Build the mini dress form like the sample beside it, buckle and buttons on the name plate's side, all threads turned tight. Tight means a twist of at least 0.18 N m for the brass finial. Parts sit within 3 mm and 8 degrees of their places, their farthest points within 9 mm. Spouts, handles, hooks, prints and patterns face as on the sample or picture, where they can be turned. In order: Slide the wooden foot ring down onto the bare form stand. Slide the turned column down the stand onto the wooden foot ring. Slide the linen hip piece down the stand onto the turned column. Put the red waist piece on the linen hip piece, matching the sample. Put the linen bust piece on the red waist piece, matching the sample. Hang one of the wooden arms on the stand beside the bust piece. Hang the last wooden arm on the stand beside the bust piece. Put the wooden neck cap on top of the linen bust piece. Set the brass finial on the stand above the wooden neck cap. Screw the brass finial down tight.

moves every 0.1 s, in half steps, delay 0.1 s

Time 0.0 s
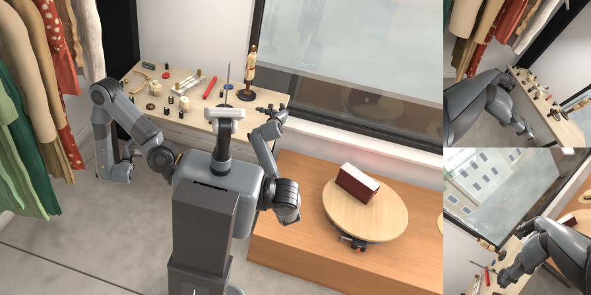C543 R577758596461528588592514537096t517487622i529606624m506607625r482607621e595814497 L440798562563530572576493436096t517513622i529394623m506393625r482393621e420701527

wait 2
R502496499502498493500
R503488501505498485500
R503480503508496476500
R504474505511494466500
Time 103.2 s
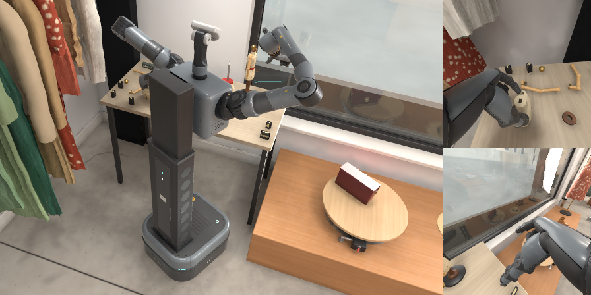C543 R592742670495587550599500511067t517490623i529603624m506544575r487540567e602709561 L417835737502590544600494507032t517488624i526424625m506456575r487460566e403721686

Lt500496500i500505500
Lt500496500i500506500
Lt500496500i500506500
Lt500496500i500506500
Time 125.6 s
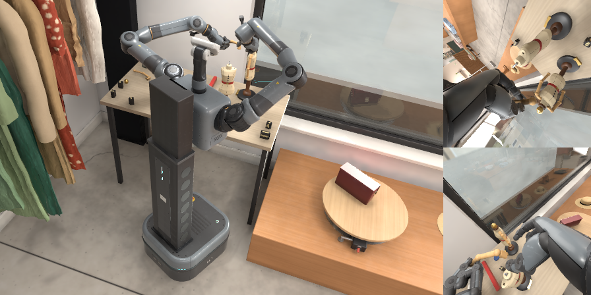C543 R551744707463569562593528525030t517515624i526578625m506544575r487540567e595716599 L530756738571528565454449573000t517465624i524443625m506455564r486457556e407745696

Lm500501500r500500501
Lt503492498m500500501
hold
hold
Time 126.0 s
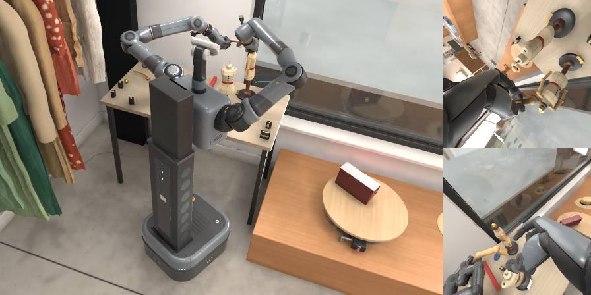C543 R551744707463569562593528525030t517515624i526578625m506544575r487540567e595716599 L530756738572527565453449573001t518466624i524443624m506455564r486457557e408745697

hold
hold
L500500500
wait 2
R499498515496494500500t500505499i500497500
R496498529493488498500t500506499i500495500
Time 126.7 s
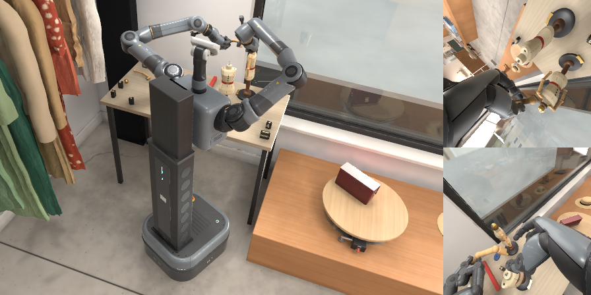C543 R551744707463569562593528525030t517515624i526578625m506544575r487540567e595716599 L530756738572527565453449573001t518466624i524443624m506455564r486457557e408745697

R491508533493490498500t500506500
R487516528i500496500
R488518519t500503500i500496500
R490516514t500503500i500496500
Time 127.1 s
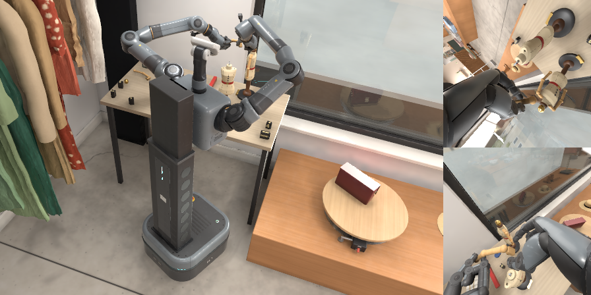C543 R549747714460572557591528529020t517521624i526573625m506544575r487540567e594717606 L530756738572527565453449573001t518466624i524443624m506455564r486457557e408745697

R494510507t500504500i500496500
R499504503i500496500
Rt500504500i500496500
Rt500504500i500496500
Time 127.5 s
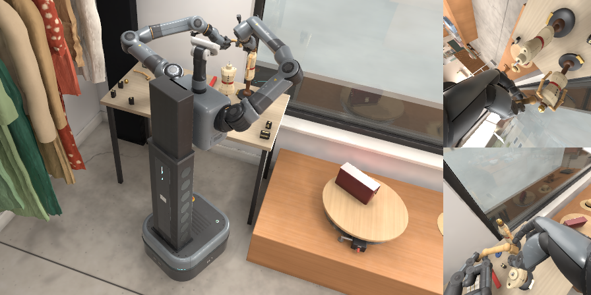C543 R548748715460572557591528529014t517525624i525567625m506544575r487540567e593718608 L530756738572527565453449573001t518466624i524443624m506455564r486457557e408745697

R499500498t500504500i500496500 Lt501492498
Rt500504500i500496500
Rt500504500i500496500
Rt500504500i500496500
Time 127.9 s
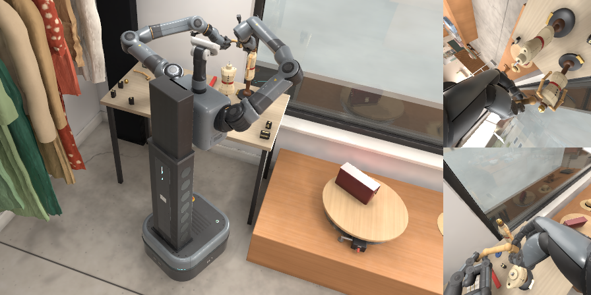C543 R548748715460572557591528529006t517530624i525562625m506544575r487540567e593718608 L530756738572527565453449573001t517466624i524443624m506455564r486457557e408745697

Rt499504500i499496500
Rt500504499i500496499r500500499
Rt502516495i499485494m500500497r500500497
Rt503526489i498475487
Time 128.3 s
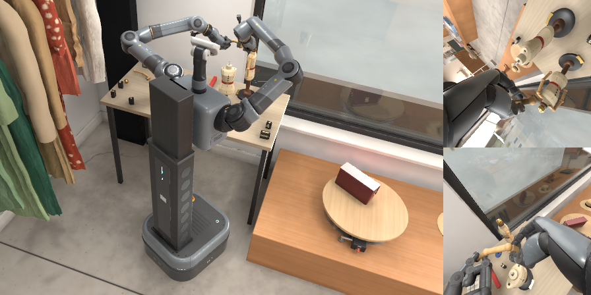C543 R548748715460572557591528529003t517532624i525560625m506544575r487540567e593718608 L530756738572527565453449573001t517466624i524443624m506455564r486457557e408745697

Rt504529487i498473485m500500497r500500497
Rt505529487i498472486m500500497r500500497
Rt507529487i498473486m500500497r500500497
Rm500500497r500500497
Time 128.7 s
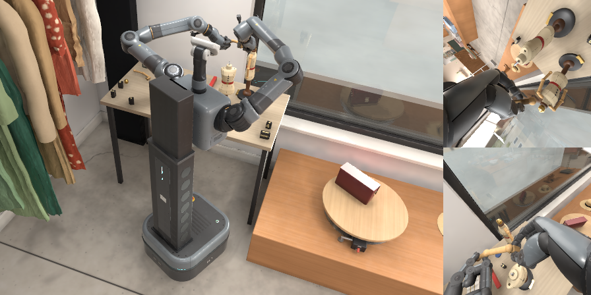C543 R548749715460572557592528529000t514534623i524558624m506544571r487540562e593718608 L530756738572527565453449573000t517465624i524442625m506455564r486457557e408745697

Rm500500497r500500497
Lt502495498i500506498
Rt508529487m500500497r500501497 Lt501498499i500502499
Lt500501500i500499500
Rm500500497 Lt500501500i500499500
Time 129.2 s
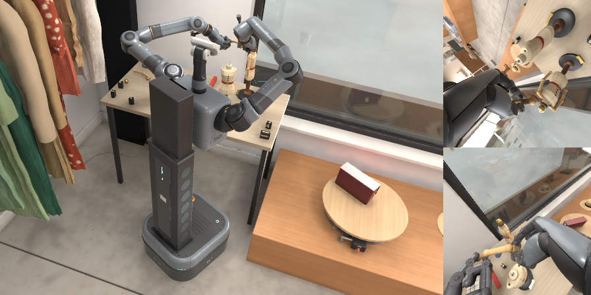C543 R548749715460572557592528529000t514534623i525558624m506544567r487541559e593718608 L530756738572527565453449573001t517466624i524442625m506455564r486457557e407745697

Rt509529487m500501498r500501499 Lt500502500i500499500
Lt500503500i500498500
Lt500507500i500495500m500500502r500501501
Lt500510500i501490500m500501505r500501505
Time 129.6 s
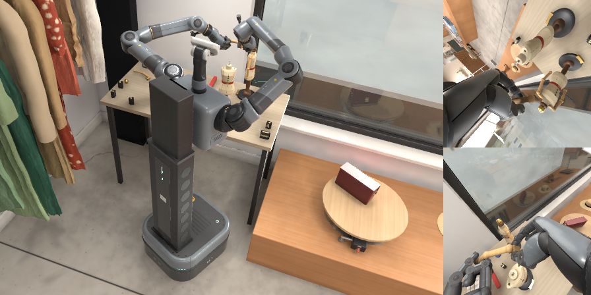C543 R548748715460572557591528529000t514535623i525558624m506545564r487542557e593718608 L530756738572527565453449573004t517468624i525440625m506455564r486457557e408745697

Li501491500m500500506r500501505
Li500495500m500500506r500501506
Lm500500505r500501505
Lm500501504
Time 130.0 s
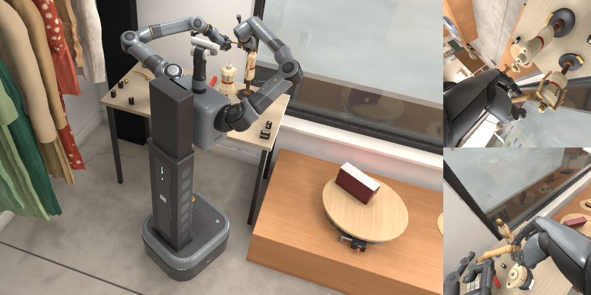C543 R548748715460572557591528529000t514535623i525558624m506545564r487542557e593718608 L530756738572527565453449573018t517477624i526430625m506455570r487459563e408745697

hold
Rt511529487r500501500 Lr500500501
L497498497
L485496489
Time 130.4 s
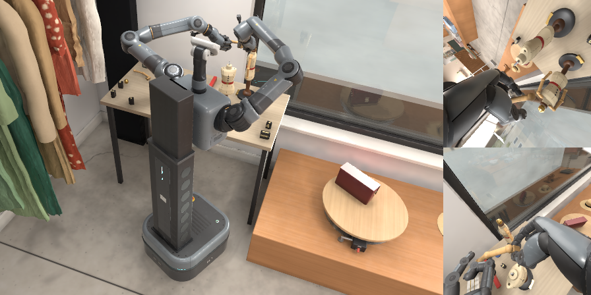C543 R548748715460572557591528529000t514535623i525558624m506545564r486542557e593718608 L530756738572527565453449573018t517478624i526430625m506456574r487460566e408745697

R497500499500498500500 L470492481501500502500
R485502501496496495500 L451490482502506512500e478518476
R475504503494492489500 L438494489505512519500
R470506507492484484500 L440506516507516525500
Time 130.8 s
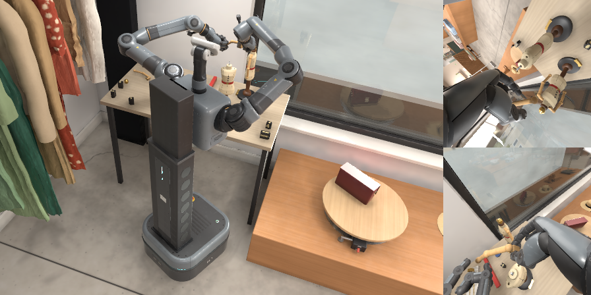C543 R547749715460573555591527530001t515534623i525558624m506545564r486543557e592718609 L524754734572529564457447573018t517478624i526430625m506456574r487460566e404747693

R470510507489480476500 L450516542507516531500
R475516507486478475500 L464522558506518534500
R479520506486476475500 L474526563508518533500
R479522506486476473500 L479528563508518533500
